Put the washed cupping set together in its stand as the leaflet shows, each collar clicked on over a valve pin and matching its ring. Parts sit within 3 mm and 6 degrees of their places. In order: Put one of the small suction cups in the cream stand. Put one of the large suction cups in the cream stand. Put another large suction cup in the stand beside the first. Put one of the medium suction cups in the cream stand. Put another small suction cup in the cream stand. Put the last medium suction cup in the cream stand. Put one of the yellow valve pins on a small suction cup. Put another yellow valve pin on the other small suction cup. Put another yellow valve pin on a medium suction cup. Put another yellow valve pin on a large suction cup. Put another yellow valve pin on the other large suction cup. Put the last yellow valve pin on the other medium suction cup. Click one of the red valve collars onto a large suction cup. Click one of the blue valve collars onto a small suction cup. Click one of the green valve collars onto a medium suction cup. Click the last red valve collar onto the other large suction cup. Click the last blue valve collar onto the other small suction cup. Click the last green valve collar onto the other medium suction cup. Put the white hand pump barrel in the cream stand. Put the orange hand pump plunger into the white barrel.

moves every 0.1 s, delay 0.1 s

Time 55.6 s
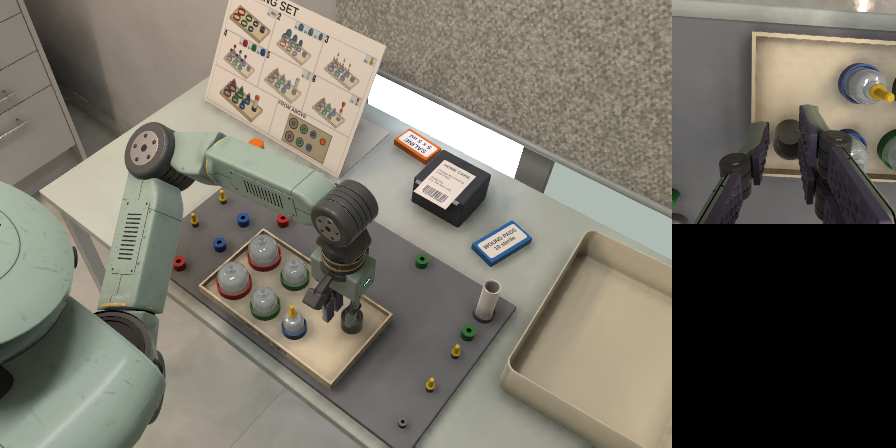C550 R506726392499600500418499558022e433686441

R548513477e554512489
R547513477e553516487
R546513478
R545514479
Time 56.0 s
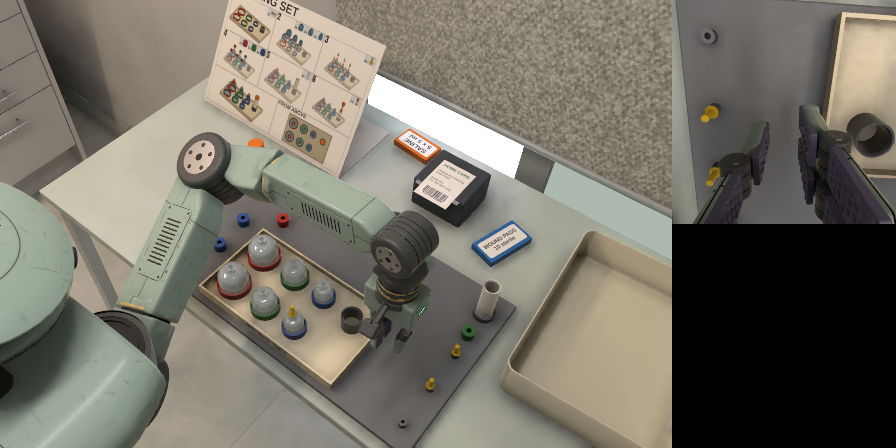C550 R525731383499600500418499558022e455688435

R537517483
R524519489
R512516495
R505509498
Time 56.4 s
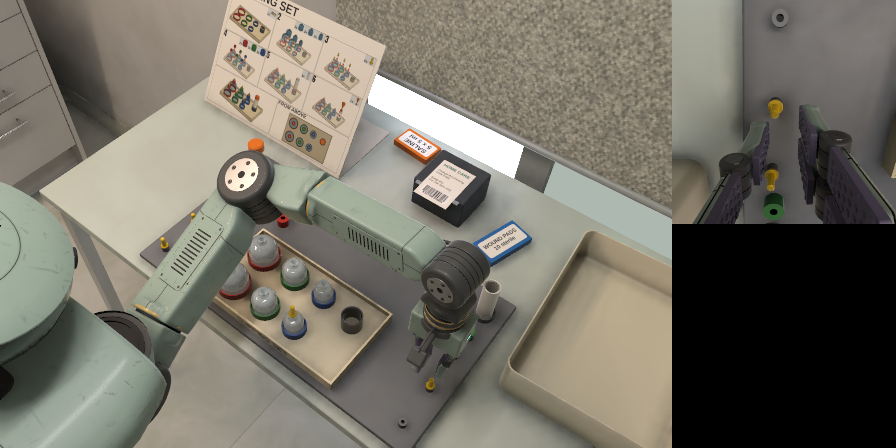C550 R540737376499600500418499558022e469691428

hold
hold
hold
R500510501
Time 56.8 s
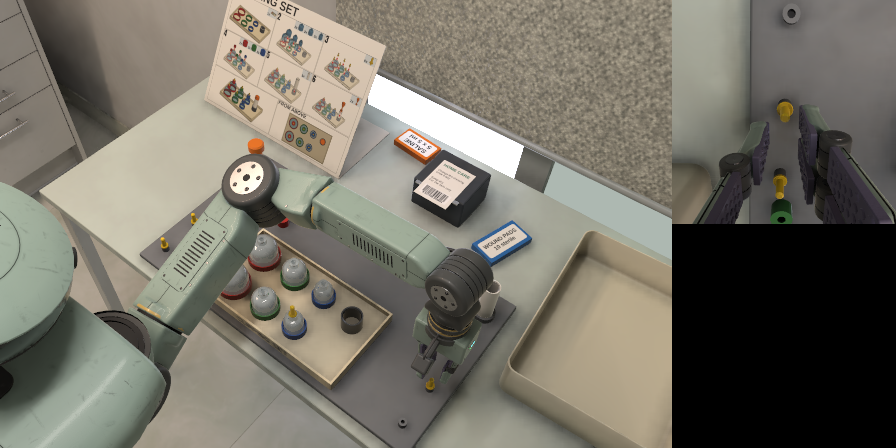C550 R542739375500600500418500558022e470692428

R499518500
R499521500
R500516500500500500478
R500509500
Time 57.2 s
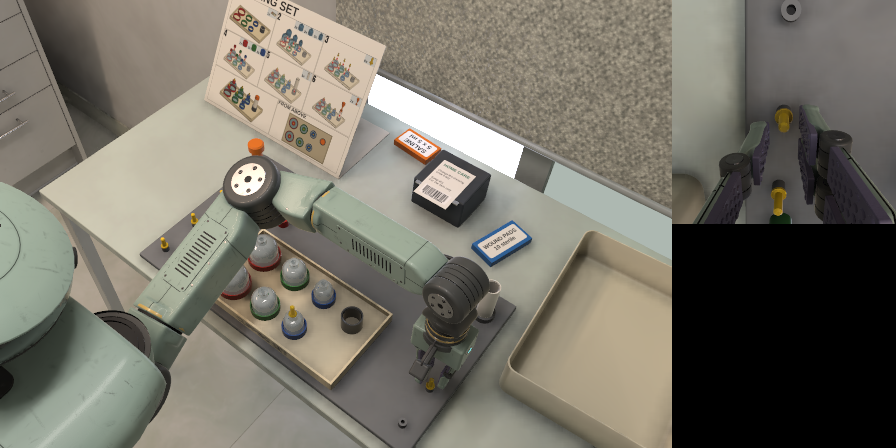C550 R542745375500600500418500558022e470695430

R500504500
hold
hold
hold
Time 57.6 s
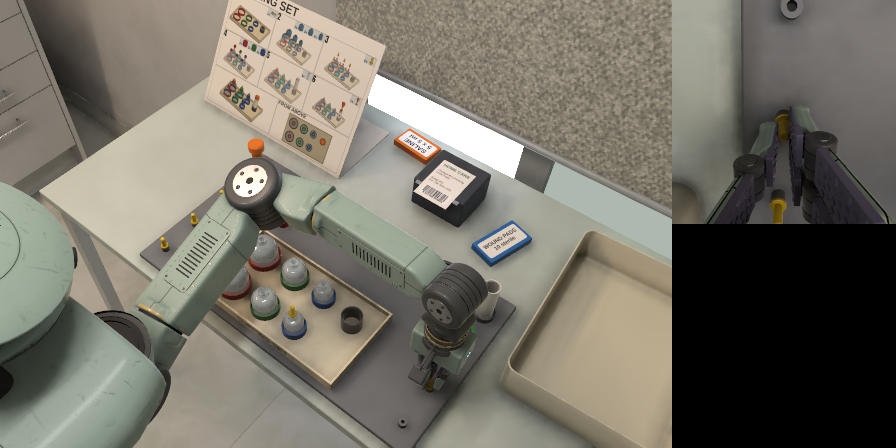C550 R541748375500600500418500558008e470696430

hold
hold
R500487500
R497474503
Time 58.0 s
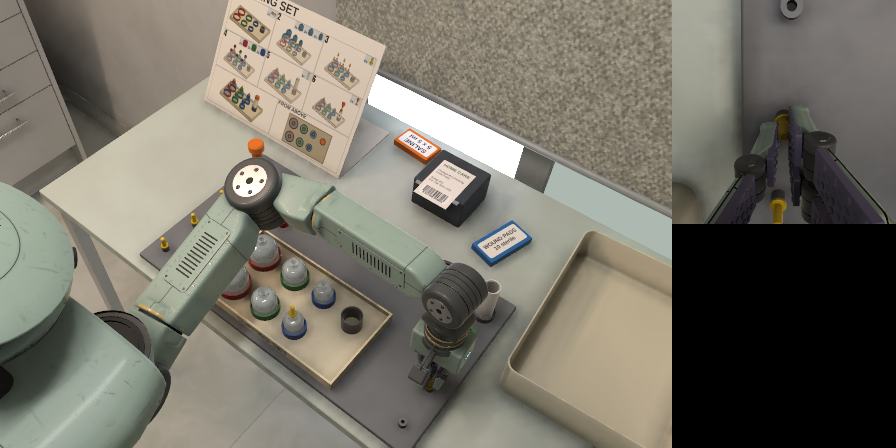C550 R542748375500600500418500558007e470696430

R486468513
R474471525
R465479535
R461488539
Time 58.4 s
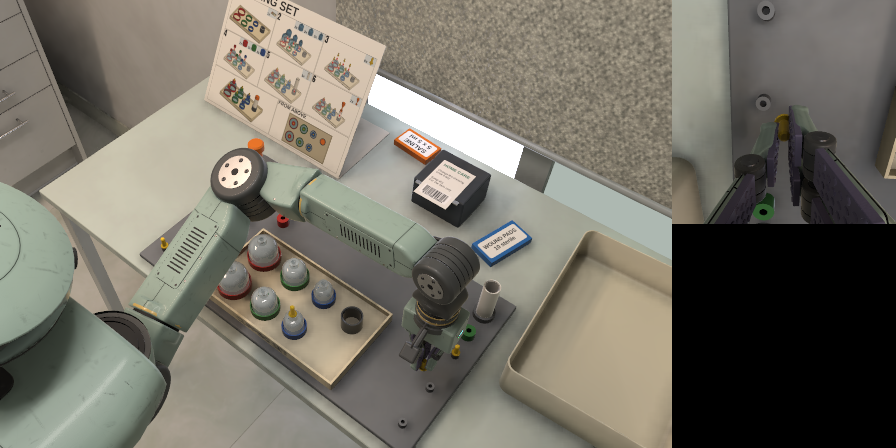C550 R536736380501600500418500558007e463691432

R458493541
R458494541
R457493541
R458493540
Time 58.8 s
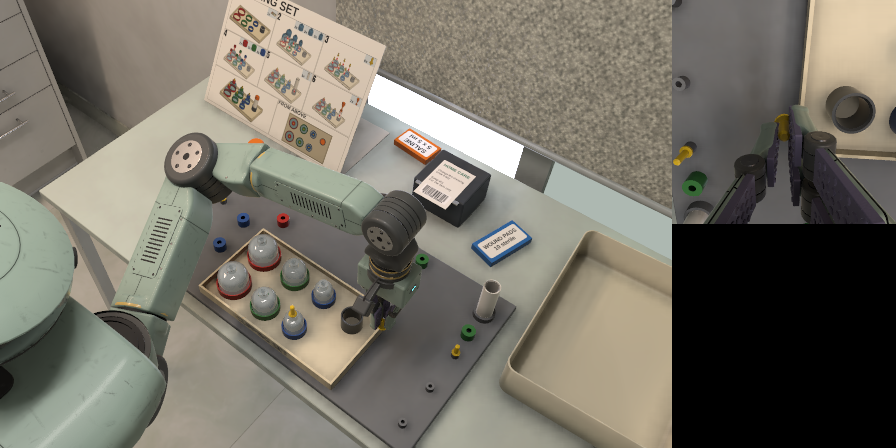C550 R519732397501600500418501558007e443692441

R459493540
R461494539e449500504
R468498531e455491498
R479501520e469493497
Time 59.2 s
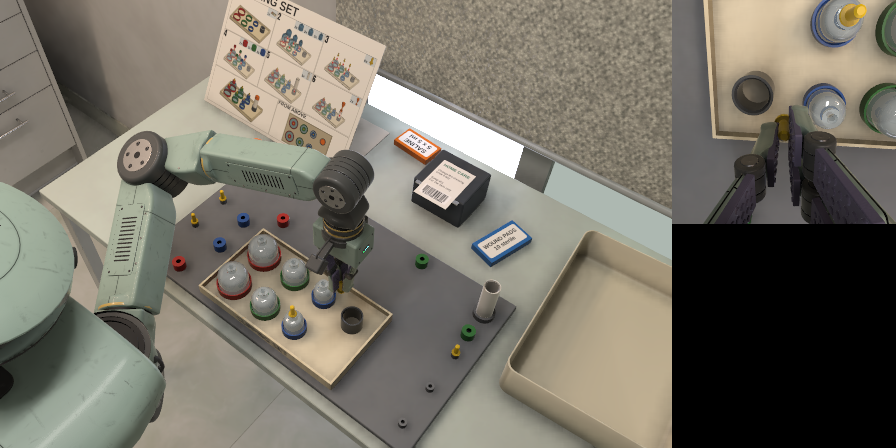C550 R502729413501600500418501558007e422695445

R490503510e486499499
hold
hold
hold
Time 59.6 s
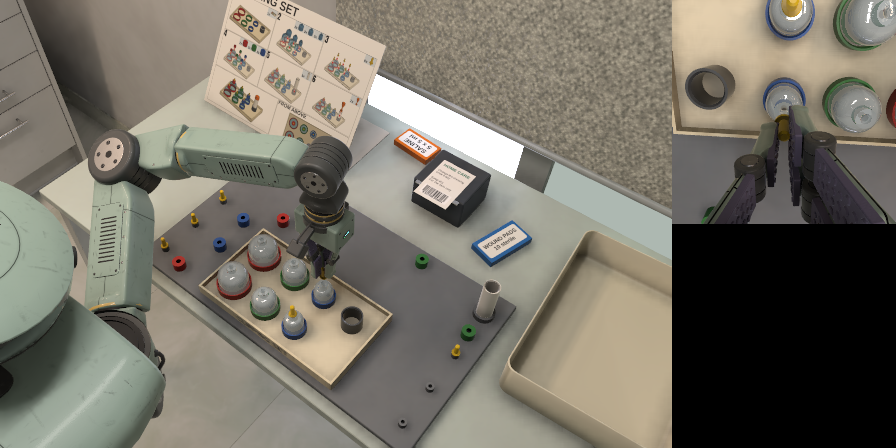C550 R496730418500600500418500558007e413693445

R500503499
R500507499
R500509500
R500509500
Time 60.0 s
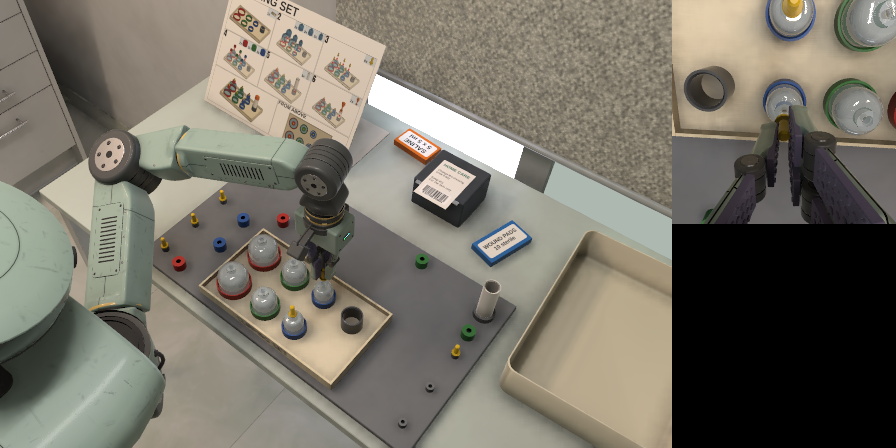C550 R496731418500600500418500558007e414694445

R500508500
R500508500
hold
hold
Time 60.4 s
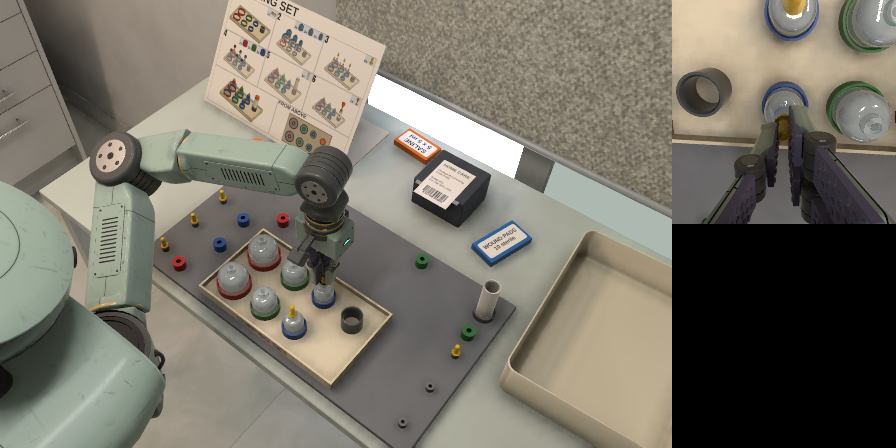C550 R496734418500600500418500558007e413696445

hold
R500500500500500500512
hold
hold
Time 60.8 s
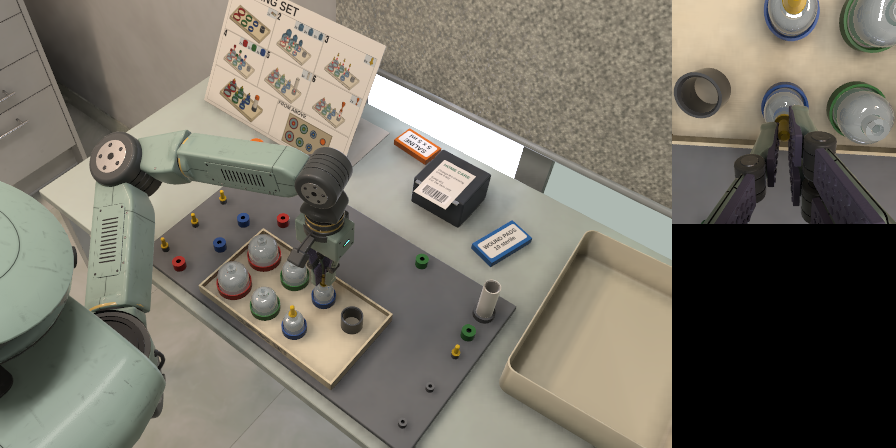C550 R496735418500600500418500558008e413696445

hold
hold
hold
R500494500
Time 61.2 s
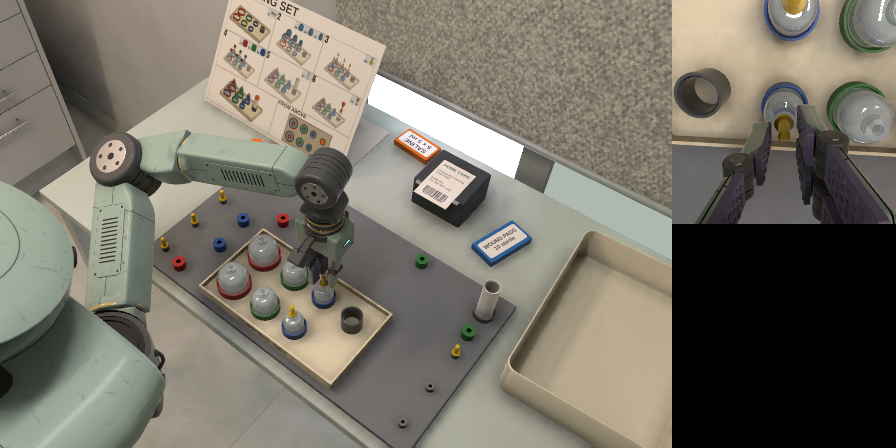C550 R496735418500600500418500558019e413696445

R501483499
R509474496500500500503
R521471490
R533479484
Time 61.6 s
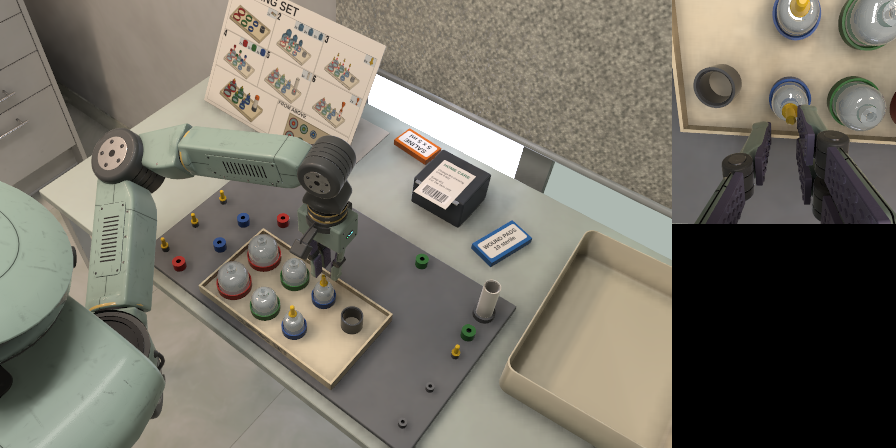C550 R499727417500600500418500558021e415693445

R541495480
R545508478
R548513477
R548512477
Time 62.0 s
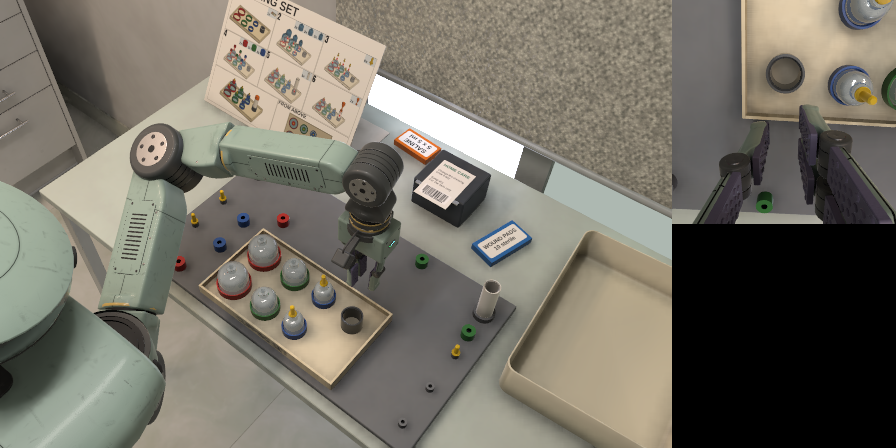C550 R516725409499600500418500558022e433688442

R547512477
R548512477e545500483
R547513477e544502481
R546513478e542504480
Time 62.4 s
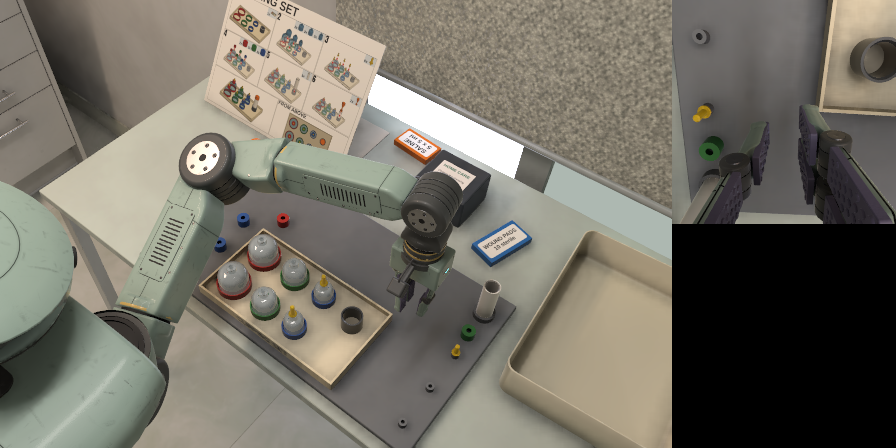C550 R536730399499600500418499558022e453688436

R545514479
R537517483
R523519489
R511516495
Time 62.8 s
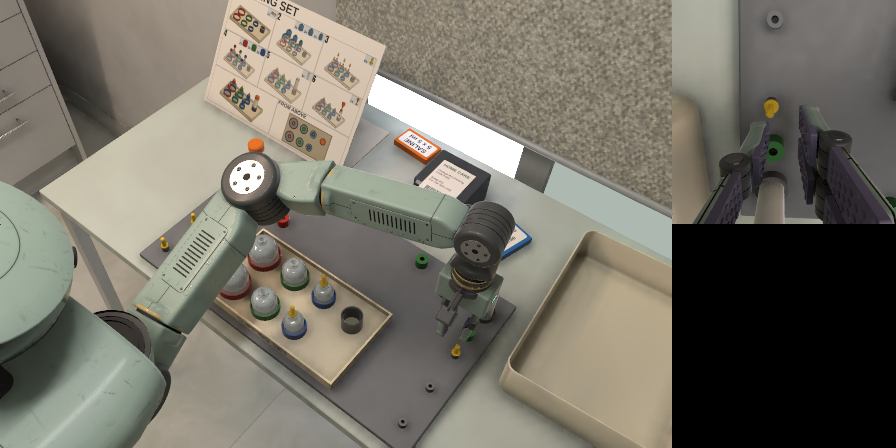C550 R552736392499600500418499558022e470690427

R504509498
hold
hold
R500500501
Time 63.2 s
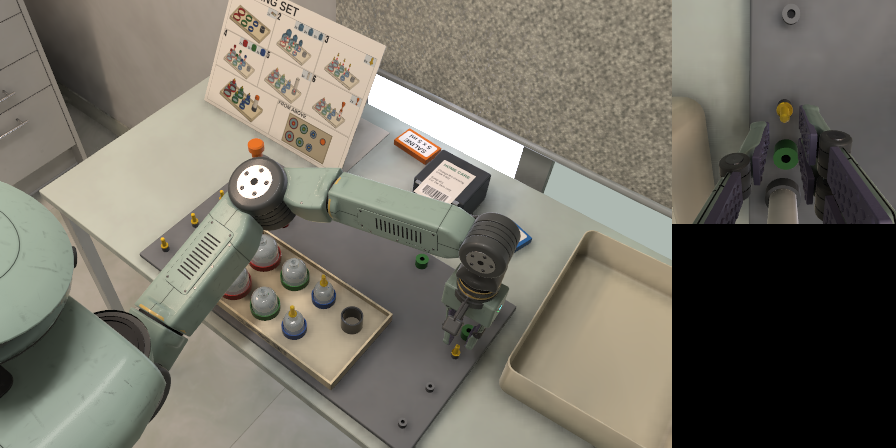C550 R554739391500600500418500558022e472692427

R500505501
R500514500
R499519500
R500518500
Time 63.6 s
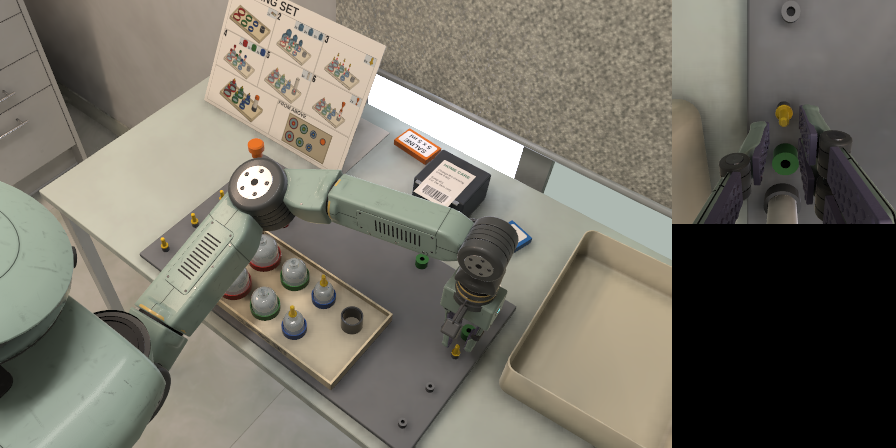C550 R554743391500600500418500558022e472693427

R500513500500500500478
hold
R500502500
hold
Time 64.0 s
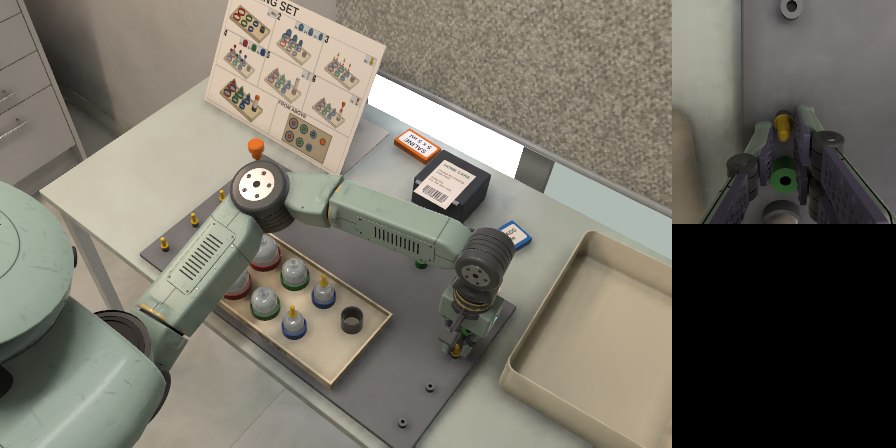C550 R554748391500600500418500558011e472696428

hold
hold
hold
R500489500
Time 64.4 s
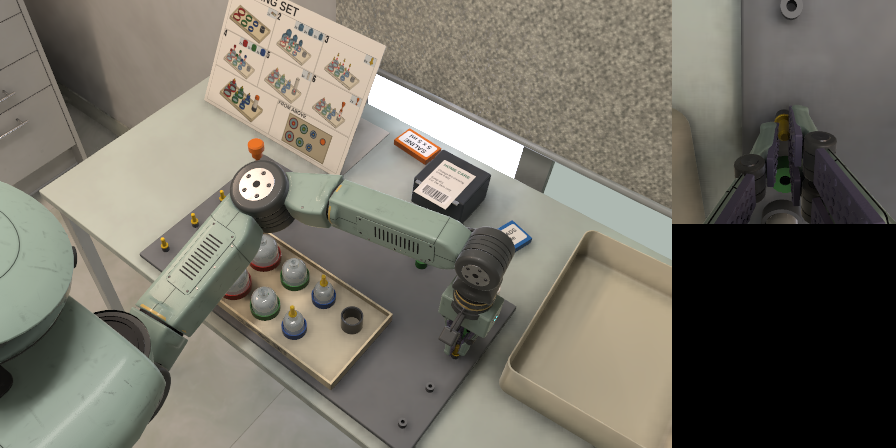C550 R554748391500600500418500558007e472696428

R498476501
R488467506
R476468513
R464475520
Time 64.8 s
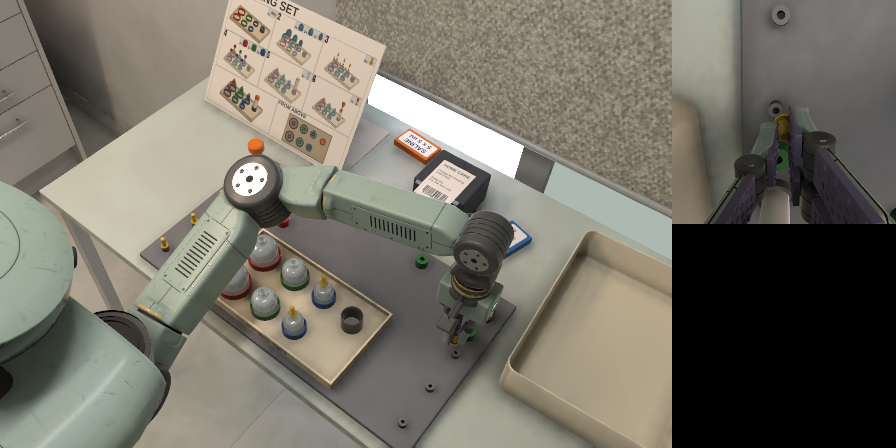C550 R551738392500600500418500558007e471692428

R458484524
R455488525
R455489525
R455489525
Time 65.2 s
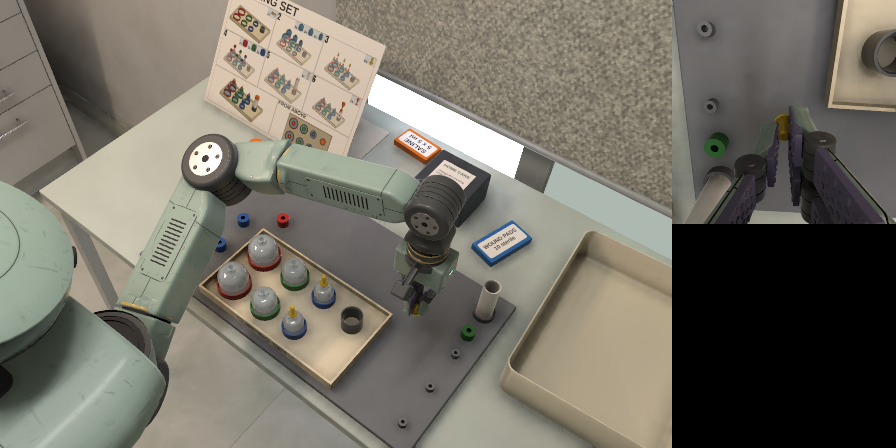C550 R534731402501600500418501558007e454688436

R454489526
R454489526
R453489526e452500508
R454489525e453501505
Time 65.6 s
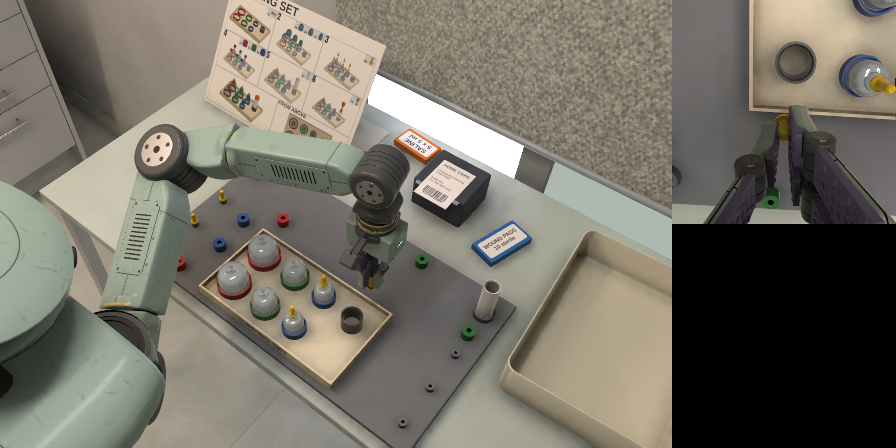C550 R514726412501600500418501558007e434688442

R454489525e454503503
R454489526
R456491525
R458500523e456507497
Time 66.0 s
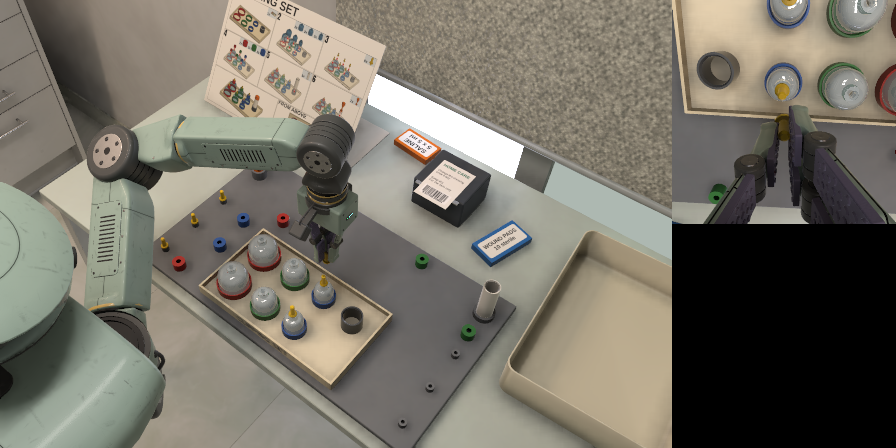C550 R496721422501600500418501558007e415689443

R463510520e456501492
R477519513e469501494
R490521506
R498515502
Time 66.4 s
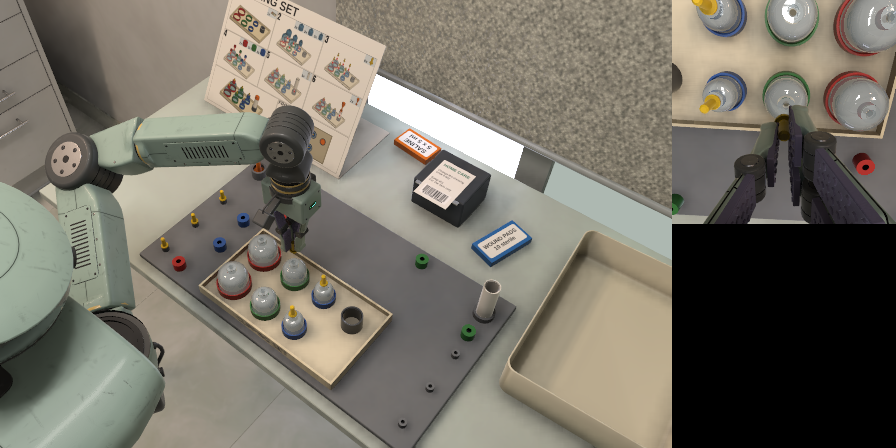C550 R483726429500600500418500558007e398691441

hold
hold
hold
R500504500
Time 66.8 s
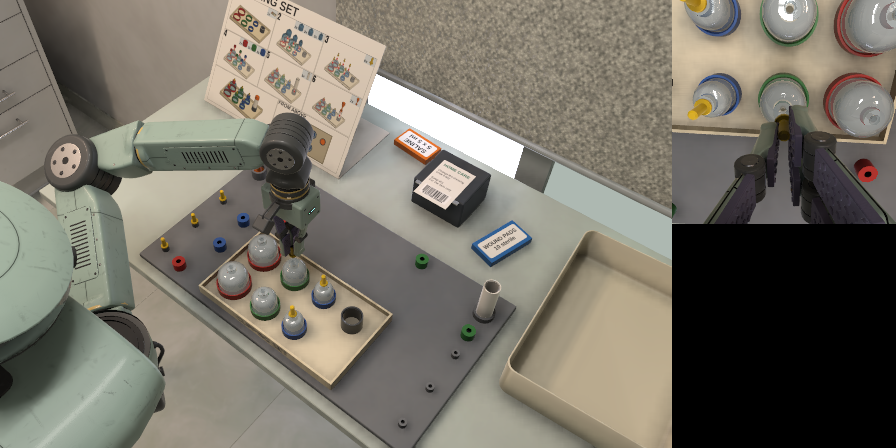C550 R483728429500600500418500558007e397693441

R500508499
R500509499
R500508500
R500508500
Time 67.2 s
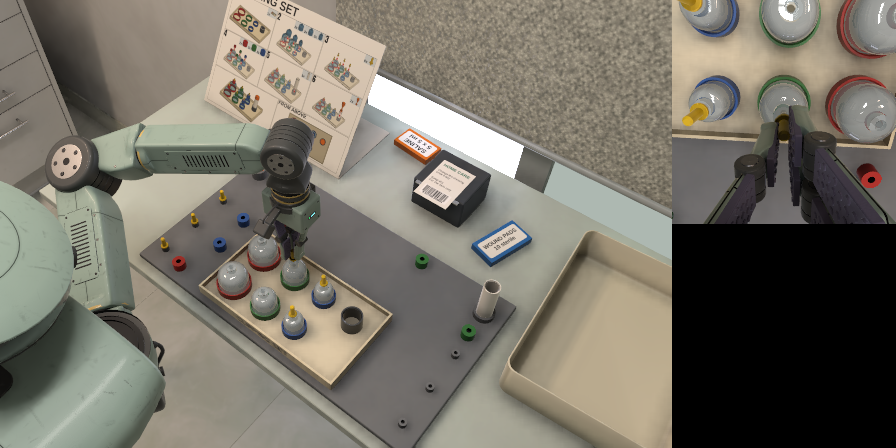C550 R483731429500600500418500558007e397694442

R500508500
R500505500
hold
hold
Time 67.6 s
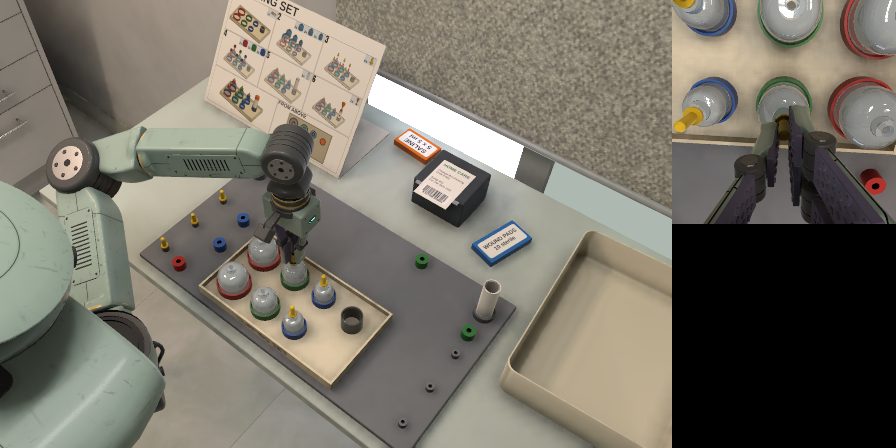C550 R483733429500600500418500558007e396696442

R500500500500500500512
hold
hold
hold
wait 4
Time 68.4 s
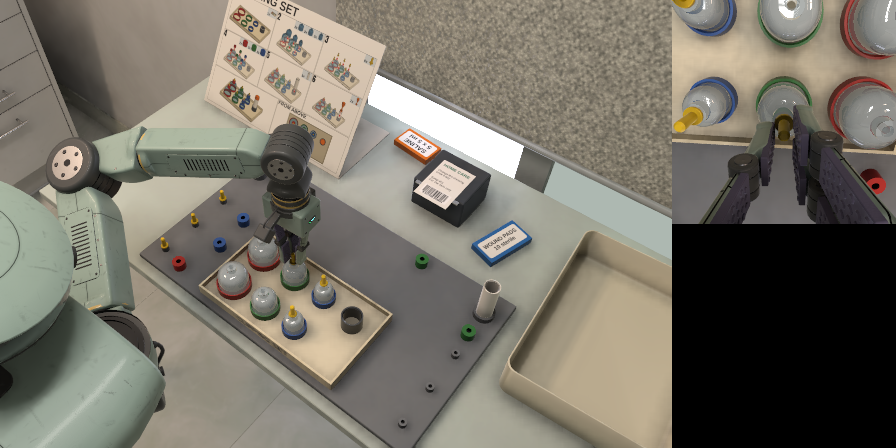C550 R483734429500600500418500558017e396696442

hold
hold
R500494501
R499483501
R494474508500500500503
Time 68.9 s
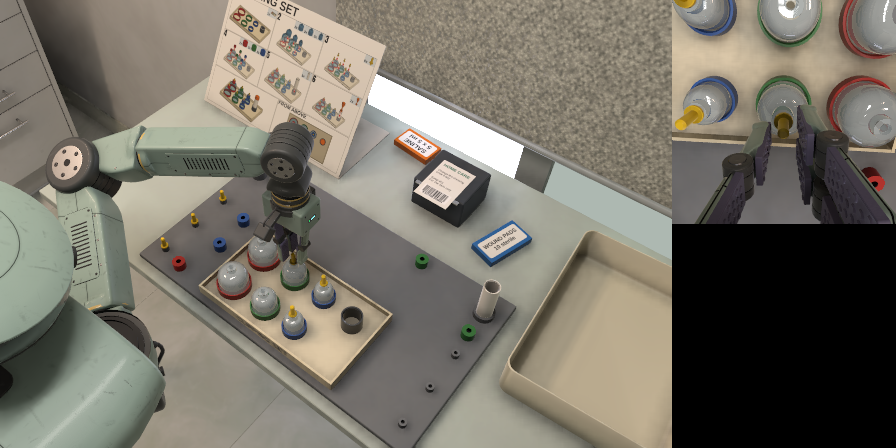C550 R482732429500600500418500558019e396695442

R486472518500499500500
R478480529e480497492
R472496536500498500500e471494486
R468508541e467500486
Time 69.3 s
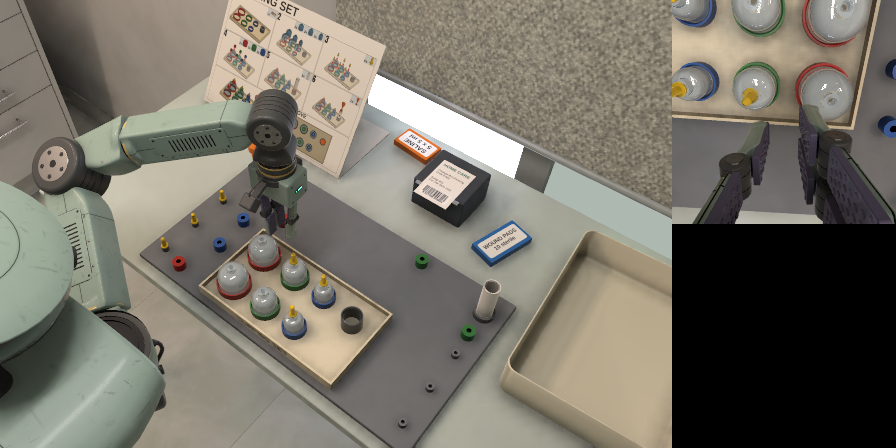C550 R476722438500600500418500557022e392693440

R468513541500498500500e471507490
R468514541500498500500e473501487
R468513541501497501500e477499487
R468512541501497501500e481505491
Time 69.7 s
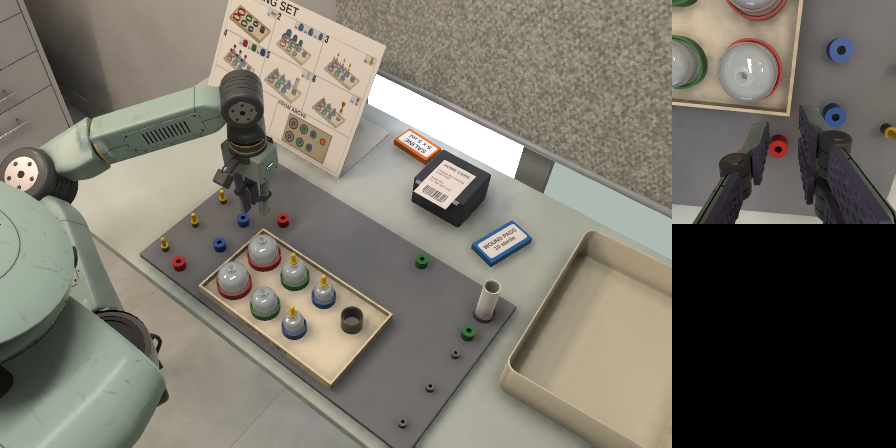C550 R462728455500600499416501554022e380693434

R469512541
R469513540501498500500
R470514538501498500500
R475516532
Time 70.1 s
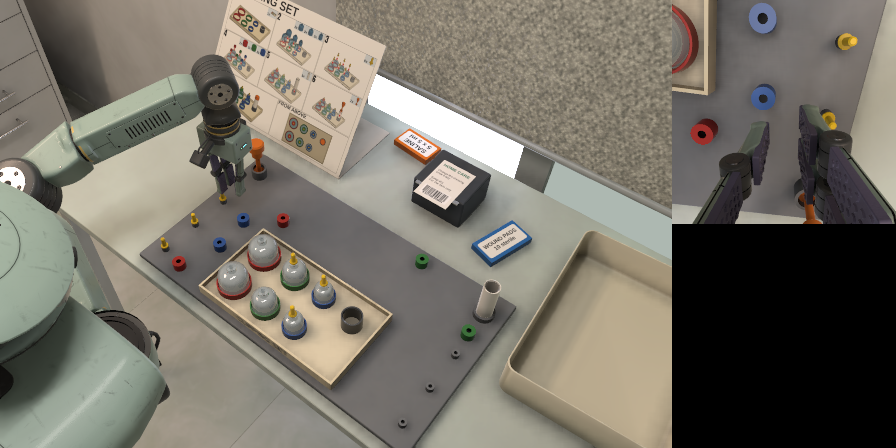C550 R449733472500600500414500551022e373697432

R485519520
R494516509
R498508503
hold
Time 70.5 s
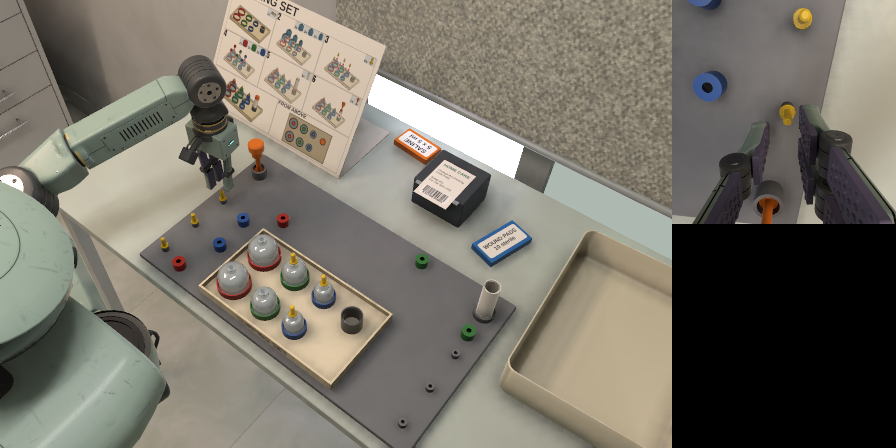C550 R443739479500600500414500551022e370702431

R500500500500499500500
hold
hold
R500509502
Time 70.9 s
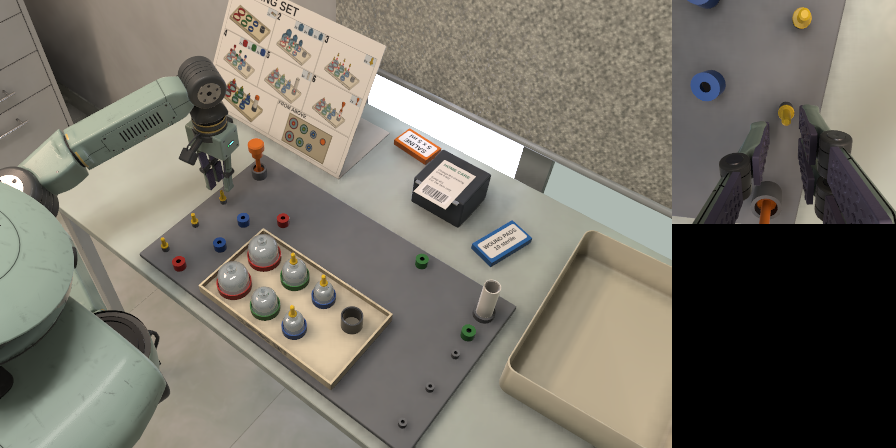C550 R443740479500600500414500550022e370702431

R500517503
R500520503
R500516501500500500478
R500510500
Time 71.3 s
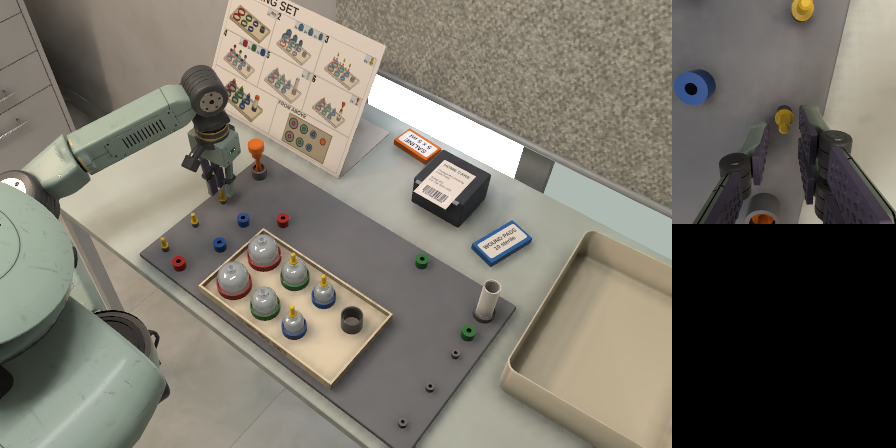C550 R443746480500600500414500550022e369705432

hold
R500501500
hold
hold
